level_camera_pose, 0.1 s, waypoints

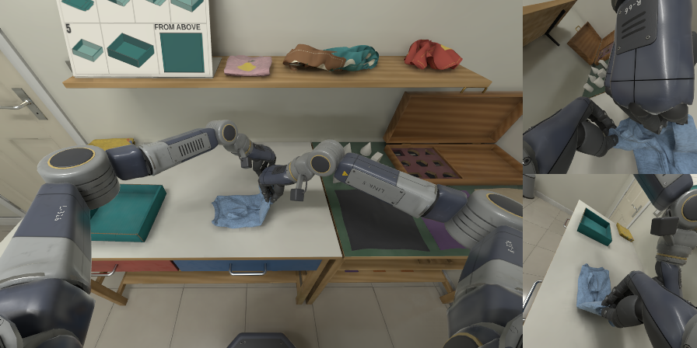R 25 505 386, -5 100 2, -90 -6 42, 0, tips 14 37 125, 21 50 125, 4 48 126, -12 47 121, -28 49 109. L 13 517 496, 5 100 2, -91 5 -41, 1, tips 14 -35 124, 20 -52 126, 4 -51 126, -13 -46 122, -27 -49 110. Base. Head 0 46. Camera 1445, 0 72 69, 100 0 0
R506626346495600502410494542000t500500500i500500500m500500500r500500500l500500500 L503629374505600502409505459001t500500500i500500500m500500500r500500500l500500500 B500500500 E500500

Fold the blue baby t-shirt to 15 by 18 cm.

R496624346490599504410489542000t503526489i498486494m501494496l500502501 L496624374508600503409508459000t503477490i500512495m501508496 E500499
